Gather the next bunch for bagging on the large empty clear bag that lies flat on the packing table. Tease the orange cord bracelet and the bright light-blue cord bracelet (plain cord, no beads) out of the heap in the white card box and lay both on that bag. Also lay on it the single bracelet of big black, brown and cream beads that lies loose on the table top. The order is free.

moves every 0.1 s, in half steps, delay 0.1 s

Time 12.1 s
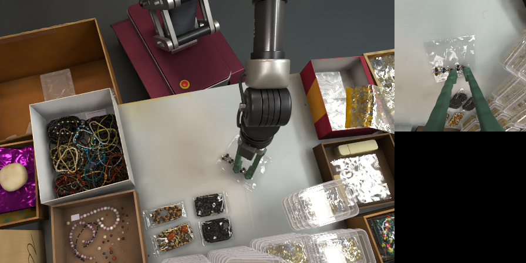C570 R546680286506597476585482450016e531577383

R490460508498496502492
R468446509498492504500
R440444507496490506500
R418442503496488506500
R408444503498486506500
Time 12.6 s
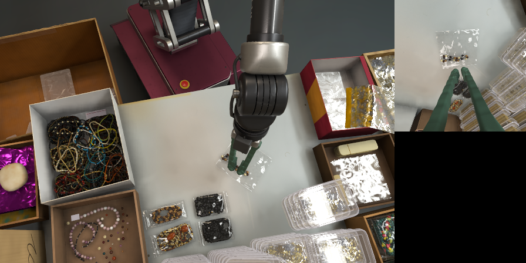C570 R535667286504596473589485458006e527563385

R400446502498486506500
R398450504496486506500
R398454504496486508500e460508491
R396460504496486508500e460516487
R394470502498486508500
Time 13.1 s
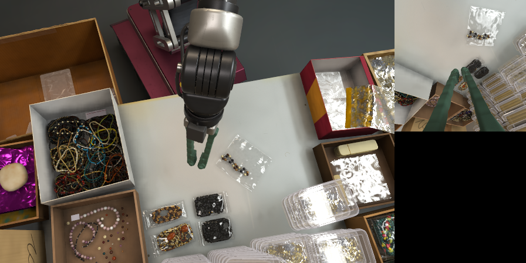C570 R509655286501596471595490471006e514551386

R388476502496486508500
R390488504496488506500
R390492504496488506500
R392496504496486508500
R392500504496486508500
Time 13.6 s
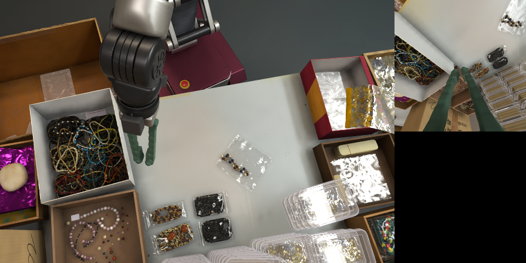C570 R479652285498595468599496484006e496549386

R398506504498488506500
R408514503498490506500
R440534505498494504500
R476548504
R494546498
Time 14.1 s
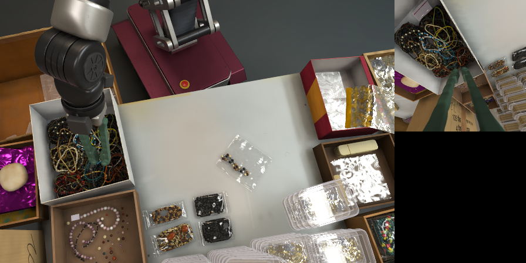C570 R460659286497594467600500492006e483557385

R496534492498500500500
R496524492
R496518494
R498510498
hold
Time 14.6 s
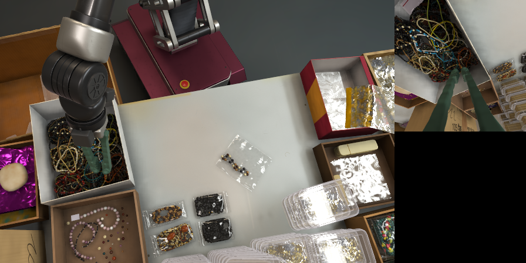C570 R459666282497594466600500492006e482566383

hold
hold
R500510508
R502520510
R502524510
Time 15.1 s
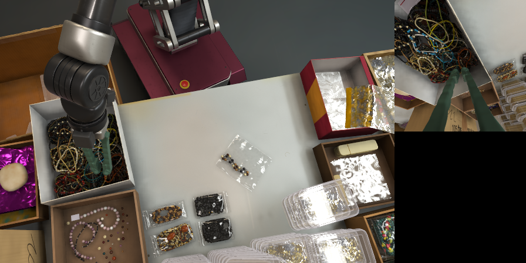C570 R460668283497594466600500492006e483566383

R500520508
R498516508
R498514506
R498512506
R498512506
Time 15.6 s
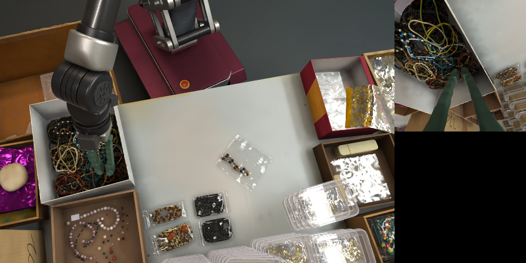C570 R460673283497594466600500492006e482570382

R498506508
R500504508
hold
R500504508500500500494
hold
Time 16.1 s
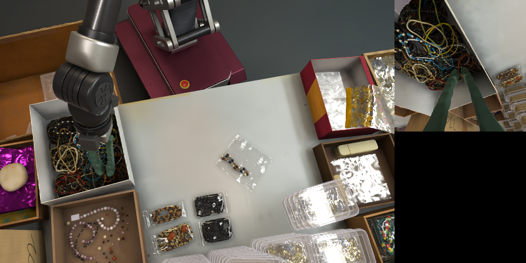C570 R460674283497594466600500492000e483570382

hold
hold
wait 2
R496492506
R494482504
R492472502
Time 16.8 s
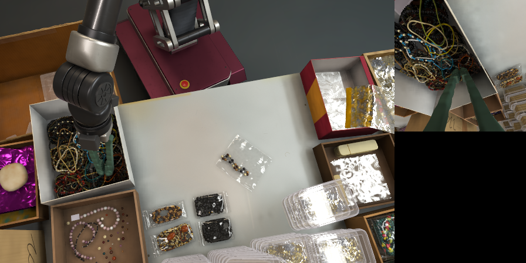C570 R459673283497594466600500492000e482569382

R490470504
R492472506
R494478504
R496486504
hold
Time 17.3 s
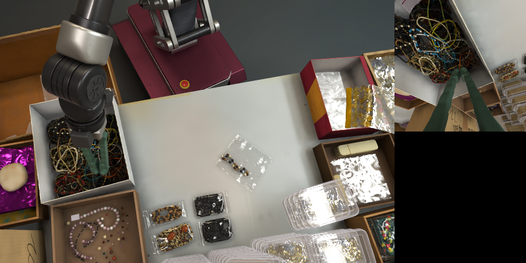C570 R458667282497594466600500492000e482566383

hold
R490484504
R482468502
R478456500
R482452500500498498500
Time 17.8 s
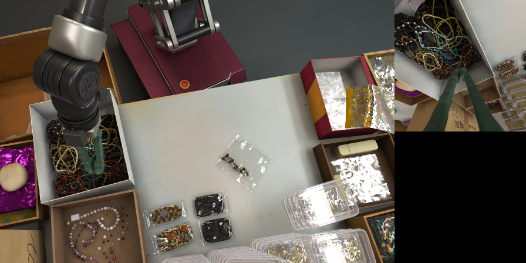C570 R455661282497594466600500492000e480565384

R492444500
R500438502500498500500
R512426502
R524418504
R528416504
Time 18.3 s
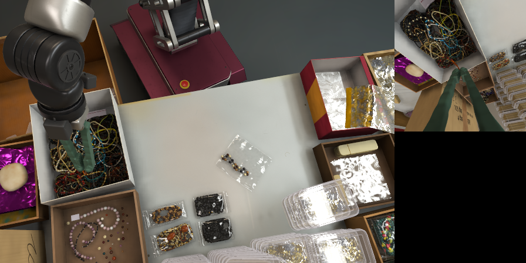C570 R457643280498594466600500493000e481557386

R526424506500498500500
R520442506
R514462506
R508482506
hold
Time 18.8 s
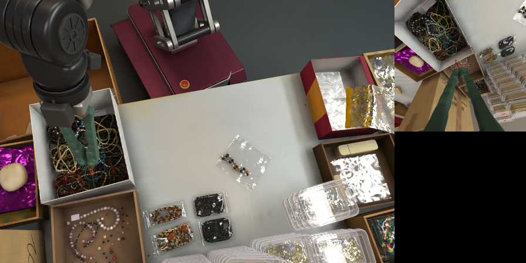C570 R462630279498594466600500494000e484551387

hold
R498498508
hold
hold
hold
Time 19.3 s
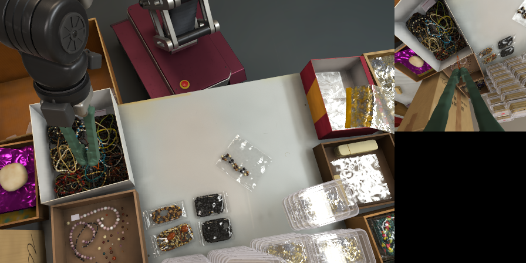C570 R462630279498594466600500494000e484551387

hold
hold
hold
hold
hold
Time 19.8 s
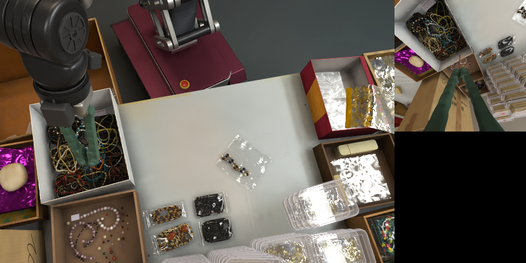C570 R462630279498594466600500494000e484551387

hold
hold
hold
hold
hold
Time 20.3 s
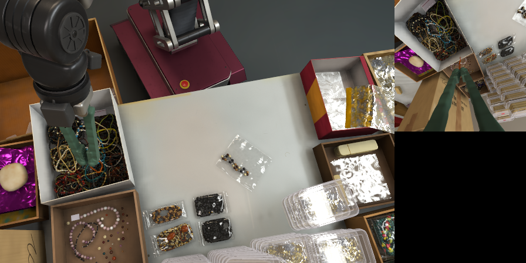C570 R462630279498594466600500494000e484551387

hold
hold
hold
hold
hold
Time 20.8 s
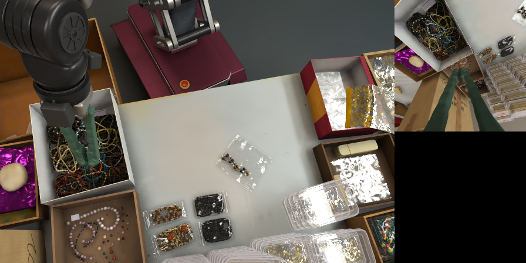C570 R462630279498594466600500494000e484551387

hold
hold
hold
hold
hold
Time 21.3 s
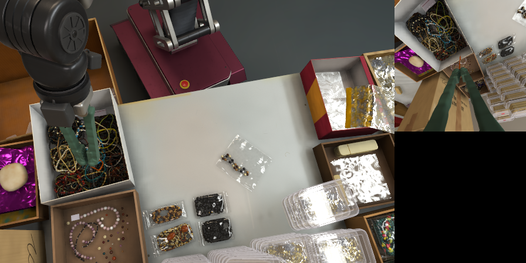C570 R462630279498594466600500494000e484551387

hold
hold
hold
hold
hold
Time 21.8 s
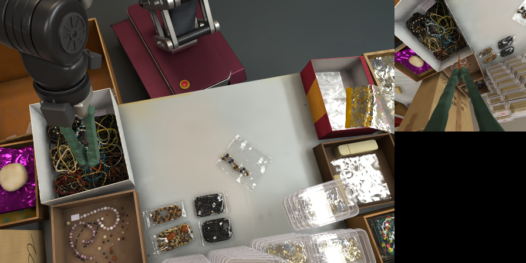C570 R462630279498594466600500494000e484551387

hold
hold
hold
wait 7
R516500510500502500500
R536502513500506500500
